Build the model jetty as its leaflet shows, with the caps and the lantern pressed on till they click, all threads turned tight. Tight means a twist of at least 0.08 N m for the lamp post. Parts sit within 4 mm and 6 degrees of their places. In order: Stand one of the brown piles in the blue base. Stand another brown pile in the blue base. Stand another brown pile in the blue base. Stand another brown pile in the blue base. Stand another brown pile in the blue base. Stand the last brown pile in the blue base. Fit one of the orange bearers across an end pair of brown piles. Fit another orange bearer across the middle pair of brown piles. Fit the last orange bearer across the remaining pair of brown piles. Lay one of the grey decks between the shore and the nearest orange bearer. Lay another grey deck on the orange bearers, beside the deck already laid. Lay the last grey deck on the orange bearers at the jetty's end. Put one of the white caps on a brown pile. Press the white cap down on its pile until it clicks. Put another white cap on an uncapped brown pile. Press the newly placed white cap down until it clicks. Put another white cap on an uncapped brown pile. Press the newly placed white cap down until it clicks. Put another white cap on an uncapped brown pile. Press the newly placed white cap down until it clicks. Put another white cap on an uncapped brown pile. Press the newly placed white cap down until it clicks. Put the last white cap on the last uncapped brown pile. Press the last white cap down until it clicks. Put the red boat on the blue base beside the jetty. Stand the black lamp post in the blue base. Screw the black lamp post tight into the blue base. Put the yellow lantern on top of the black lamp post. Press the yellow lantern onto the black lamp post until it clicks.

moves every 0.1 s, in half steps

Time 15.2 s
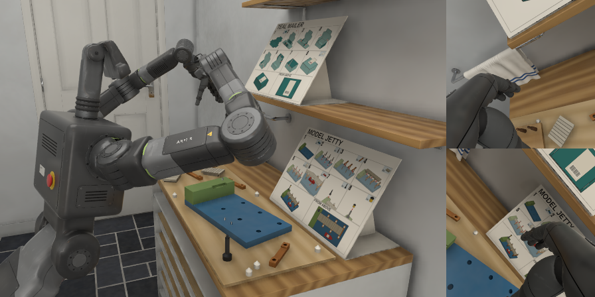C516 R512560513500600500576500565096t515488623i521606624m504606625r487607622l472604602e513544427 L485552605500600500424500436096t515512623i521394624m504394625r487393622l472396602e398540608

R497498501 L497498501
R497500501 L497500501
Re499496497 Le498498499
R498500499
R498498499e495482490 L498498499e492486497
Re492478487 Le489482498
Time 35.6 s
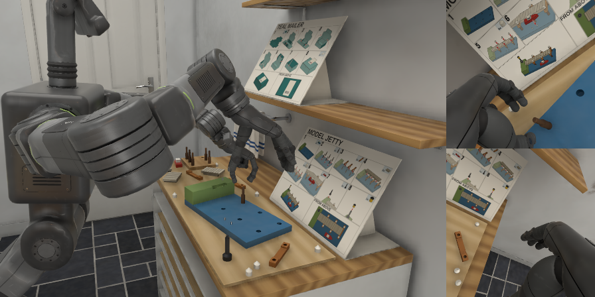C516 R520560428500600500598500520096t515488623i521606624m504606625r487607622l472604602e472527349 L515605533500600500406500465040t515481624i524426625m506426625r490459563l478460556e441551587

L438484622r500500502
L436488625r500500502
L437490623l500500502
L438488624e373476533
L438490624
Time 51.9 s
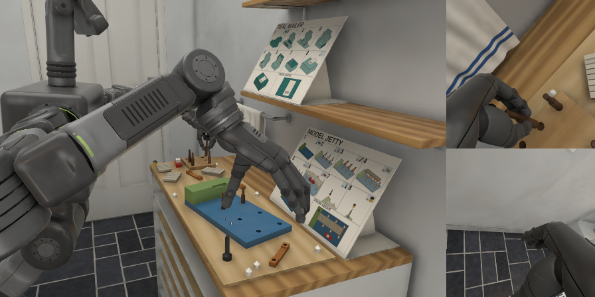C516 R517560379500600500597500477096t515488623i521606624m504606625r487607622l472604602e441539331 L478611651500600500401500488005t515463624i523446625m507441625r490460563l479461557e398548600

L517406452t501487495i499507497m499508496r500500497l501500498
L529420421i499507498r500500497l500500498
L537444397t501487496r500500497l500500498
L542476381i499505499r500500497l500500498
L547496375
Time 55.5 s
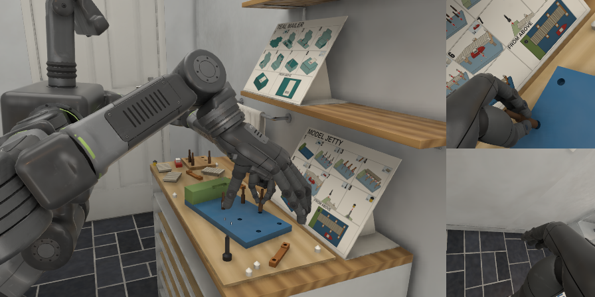C516 R517560378500600500597500477096t515488623i521606624m504606625r487607622l472604602e442539331 L530616511500600500400500490003t515462624i523447625m506441625r490457556l478458551e457556571

L496500499504500495500t499488496
L494502498505500491500
L492504497
L496504499502500497500
L497506500
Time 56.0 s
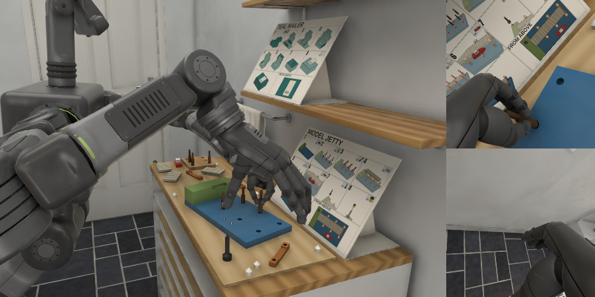C516 R517560378500600500597500477096t515488623i521606624m504606625r487607622l472604602e442539331 L529617510504600503401504490003t515462624i523448624m506441625r490457556l478458551e457557571

L499508502
L499508502
hold
Li500503499
hold
hold
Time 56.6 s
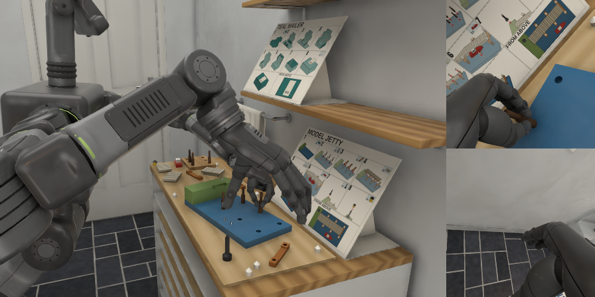C516 R517560378500600500597500477096t515488623i521606624m504606625r487607622l472604602e442539331 L529619510504600503401504490003t515462624i524448624m506441625r490457556l478458551e457558571

L498506503t500494498i499501500m500505498
L498514503t500501500i499500500m500501500
L498516503i499499500m500499500
Lt500502500i500498500m500498500
L498500499t500502500i500497500
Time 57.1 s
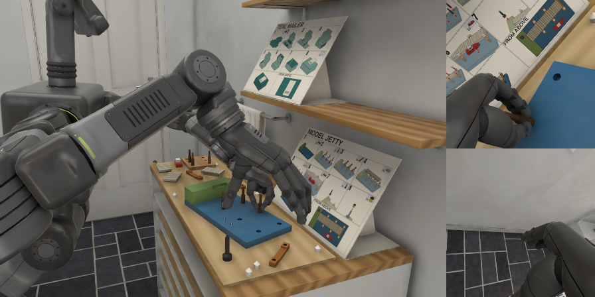C516 R517560378500600500597500477096t515488623i521606624m504606625r487607622l472604602e442539331 L529621511504600503401504490007t515465624i523446625m506438626r490457556l478458551e457559571

L497492500t500502500i500496500m500498500
L497478500t500508500i500488500m500492500r500501504l500502503
L498460503t500513500i501483501m500487500l500501503
L497428508t500514500i501484501m500488500r500502507l501502506e499458512
L490406520m500494500r500501504l501501503e490446523
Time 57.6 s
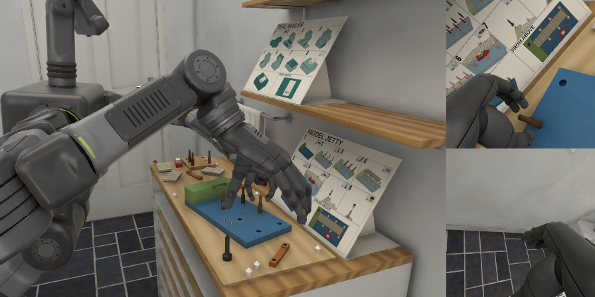C516 R517560378500600500597500477096t515488623i521606624m504606625r487607622l472604602e442539331 L529612511504600503401505490036t514478624i524428626m506426626r490459561l478460555e457556572

L470422555i500496500e461454550
L449460595499500502500r500500502l500500502e427474575
L438484619t501500500e402484583
L436486625r500500502e390484579
L435488622499500502500r500500502l500500502
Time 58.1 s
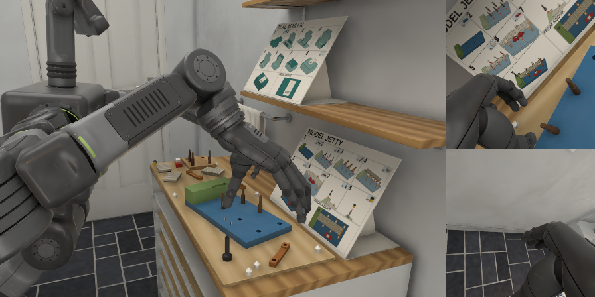C516 R517560379500600500597500477096t515488623i521606624m504606625r487607622l472604602e442539331 L516603535504600503401504490040t515481624i524426625m506425626r490459564l478460558e439548588

L435490619m501500500
L436490620499500502500
L435494622r500500501l501501501
L436496620499498502500
L438496619
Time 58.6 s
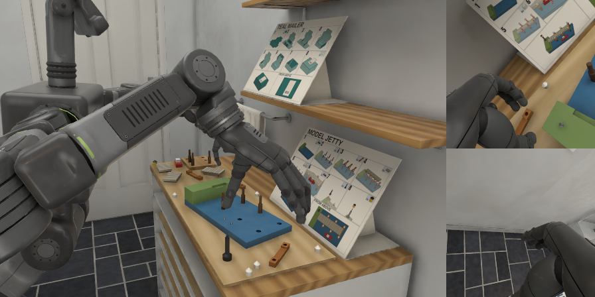C516 R517560378500600500597500477096t515488623i521606624m504606625r487607622l472604602e441539331 L500602565503600502401503490040t515480624i524426625m507425626r490459566l479461560e409546599

L438498622
L436500620499500502500
L438502619
L436504620500500503500
L438506622500500503500
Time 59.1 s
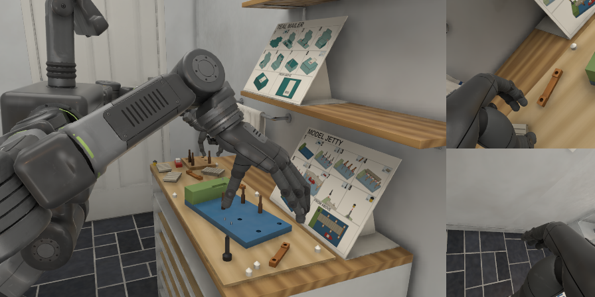C516 R517560378500600500597500477096t515488623i521606624m504606625r487607622l472604602e442539331 L486602591502600501401502489040t515480624i524426625m507425626r490459566l479461560e385543600

L438508622
L440510618499500502500
L439510617e465500493
L438512619e474502495
L439512617e486506499
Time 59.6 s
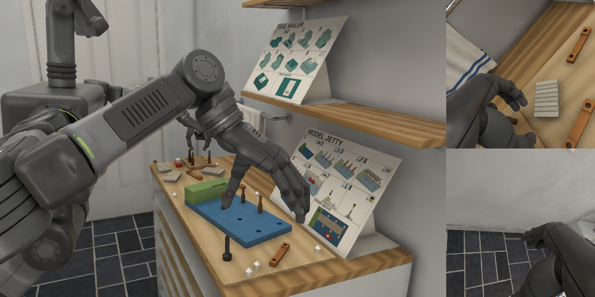C516 R517559379500600500597500477096t515488623i521606624m504606625r487607622l472604602e442539331 L469605624501600500401501489040t515480624i524426625m507425626r490459566l479461560e374542598

L441512614
L446514605500498503500
L457510581
L475506552
L489502524
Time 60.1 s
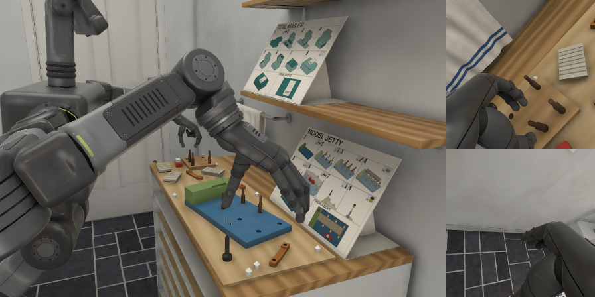C516 R517559379500600500597500477096t515488623i521606624m504606625r487607622l472604602e441539331 L459608644500600500401500488040t515480624i524426625m507425626r490459566l479461560e375543598

L497500508
hold
hold
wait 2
L504498495
hold
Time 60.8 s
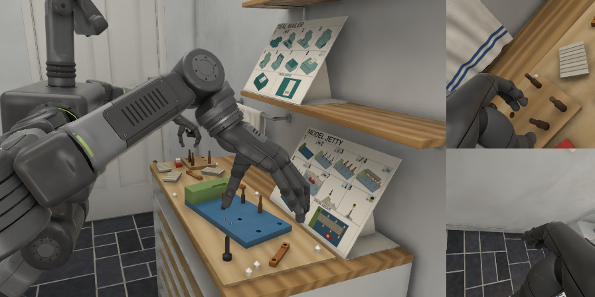C516 R517559379500600500597500477096t515488623i521606624m504606625r487607622l472604602e441539331 L459608644500600500401500488040t515480624i524426625m507425626r490459566l479461560e375543598

hold
hold
L501532498t500496500i500505500m500505500
L501564498t500495500
L501578498i500505500m500506500
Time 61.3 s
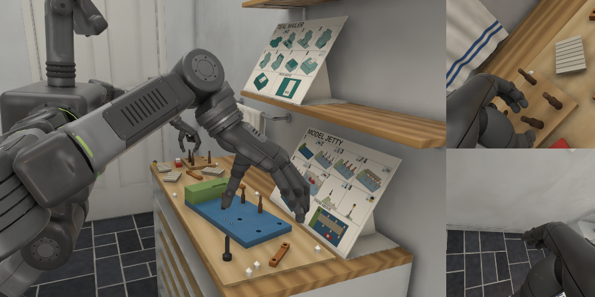C516 R517559379500600500597500477096t515488623i521606624m504606625r487607622l472604602e441539331 L459613644500600500401500488034t515478624i524429625m507429626r490459566l479461560e377543598

L503562500t500496500i500505500m500506500
L501536498t500497500i500505500m500506500
L501514498t500497500i500505500m500506500
Lt500496500i500506500m500506500
Lt500496500i500506500m500506500
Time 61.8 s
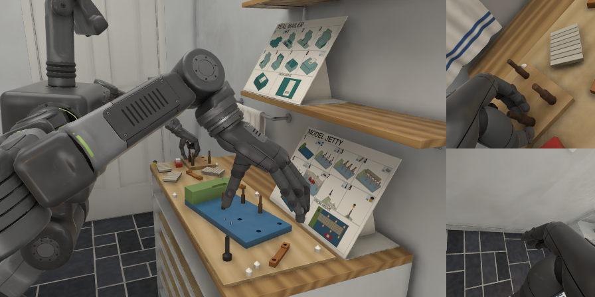C516 R517559379500600500597500477096t515488623i521606624m504606625r487607622l472604602e441539331 L459622644500600500401500488019t515472624i524438626m507438626r490459566l479461560e380544599

Lt500496500i500506500m500506500
Lt500496500i500506500m500506500
Lt499496500i500506500m500506500
Lt499496500i500506500m500506500
Lt500499500i500504500m500502499
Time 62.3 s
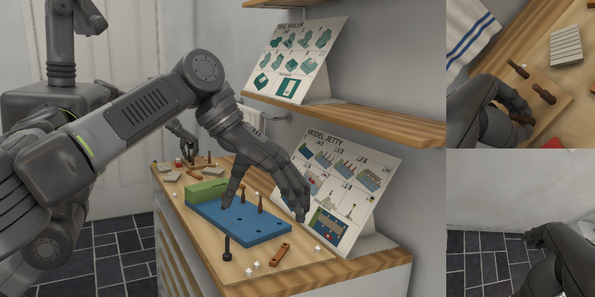C516 R517559379500600500597500477096t515488623i521606624m504606625r487607622l472604602e441539331 L459622644500600500401500488008t515468625i524445626m507446626r490459566l479461560e380544599

L501496498t501494498i499503498m499503498r500500499l500500499
L501486498t502488496i498504497m499505496r500500497l500500497
L501470498t502486496i498504497
L500448500t501490497i499504498m500504498r500500497l501500497
L502428494500502500500t500492497i499505498r500500497l501499497
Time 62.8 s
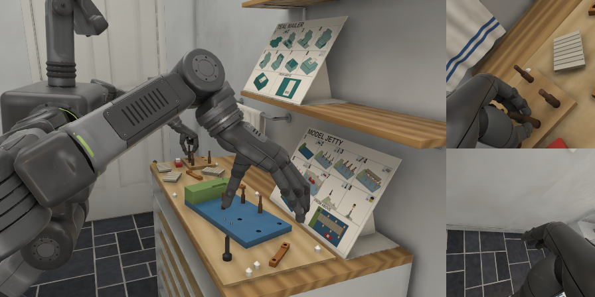C516 R517559379500600500597500477096t515488623i521606624m504606625r487607622l472604602e441539331 L459615644500600500401500488006t516466624i524445625m506446625r490460563l479461557e378543599

L510412475500504500500i499506498
L519406449500508500500t500492498r500500497l500500498
L533422419500514500500r500500497l500500498
L541446395500518500500t501490497l500500498e482502496
L548474377500520500500t501488497i498506498m499505498r499499497l500499498
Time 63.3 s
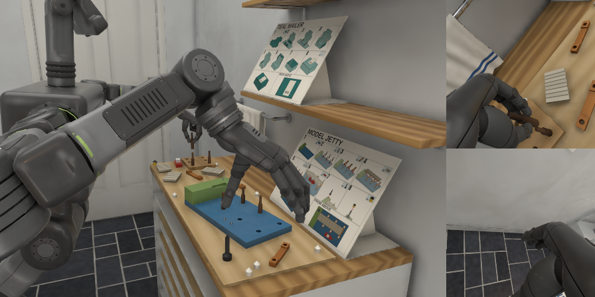C516 R517559379500600500597500477096t515488623i521606624m504606625r487607622l472604602e441539331 L464599630500600500400500497006t515467624i524445625m507446625r491460559l479460553e372542597

L551490370500520500500t501487496i498507498m499506497
L549502369499520502500l500499499
L549504369497522500500i498508497r500499499l500499499
L551504367498522499500t501490497i498507497m500505498
L551504367498522499500t501492498i499506498m500504499r500499499l500499499
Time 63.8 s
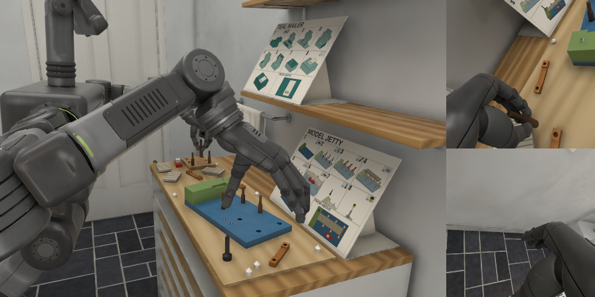C516 R517560379500600500597500477096t515488623i521606624m504606625r487607622l472604602e441539331 L477598595500600501401500516005t515466624i524445625m506447625r490458557l478459551e376542598

L549502369500520500500r500499499
L549502369500520500500
L548502370500520500500
L548504370497522500500
L549502369498522499500e598506501
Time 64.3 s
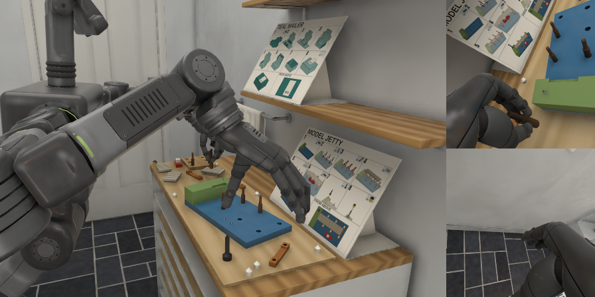C516 R517560378500600500597500477096t515488623i521606624m504606625r487607622l472604602e441539331 L489599562500600500406500533006t515466624i524445626m506447626r490457556l478458551e393544600

L548504370500522500500e605502496
L549508369500522500500e614504487
L548516370500520500500e616510479
L548520370498520499500e619514468
L546524373498520499500e616516459
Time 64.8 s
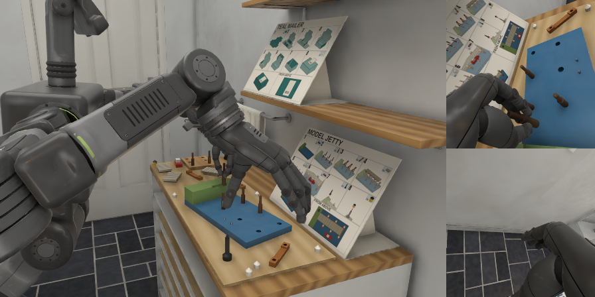C516 R517560378500600500597500477096t515488623i521606624m504606625r487607622l472604602e441539331 L501603530500600500413500550006t515466624i524445626m506447626r490457556l478458551e421545597

L546530373500520500500m500503498
L546532373500520500500t501491497
L544538382498520499500t501489496i498506497m500504497
L540540394498518499500t501488496i498507497m500505497e587528434
L525542433t501488496e554522453
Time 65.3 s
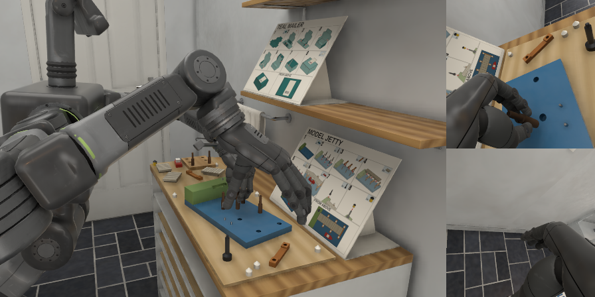C516 R517560378500600500597500477096t515488623i521606624m504606625r487607622l472604602e441539331 L512612501499600500422499563005t515466624i524445625m506446625r490457556l478458551e447552582

L510540467500504497500
L501526496
Lt500492498i498506498m500503499
hold
L499498502500500500500
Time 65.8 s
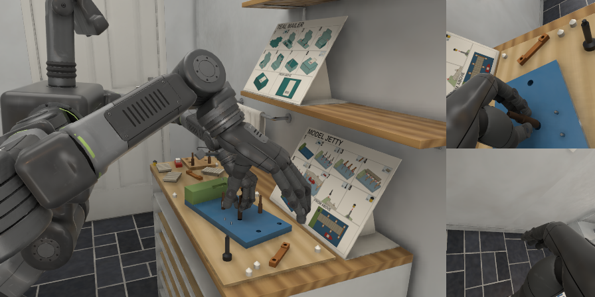C516 R517560378500600500597500477096t515488623i521606624m504606625r487607622l472604602e442539331 L513617499500600500423500564006t515466624i524445625m507446625r490457556l478458551e450555578

L499498502t501492498
hold
hold
L500500503
hold
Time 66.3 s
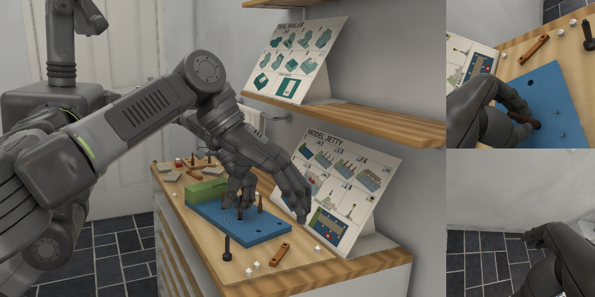C516 R517560378500600500597500477096t515488623i521606624m504606625r487607622l472604602e441539331 L513617499500600500423500564006t515467624i524445625m507446625r490457556l478458551e450555578

hold
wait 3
L496498505
hold
L496498505
hold
